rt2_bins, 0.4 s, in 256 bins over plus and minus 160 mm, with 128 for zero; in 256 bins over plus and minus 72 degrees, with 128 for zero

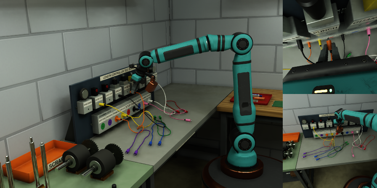R 616 360 199, 42 9 -90, 20 -98 0, 14. Camera -695 1761 668, 64 -72 -25, -75 -65 -5

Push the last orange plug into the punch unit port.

0 141 131 128 128 128 129 255
